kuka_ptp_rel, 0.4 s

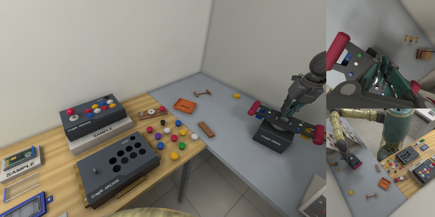R joints 115 56 70 102 98 83 -132, 768 -324 152, 13 0 -99, -7 -100 -1, 6. Torso joints 518. Base. Camera 130 28 575, 71 26 -65, 34 -94 0

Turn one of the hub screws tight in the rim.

PTP_REL {A1 2.12, A2 -1.35, A3 -3.12, A4 -0.31, A5 -0.46, A6 3.18, A7 43.27}
GRIP(4.0)
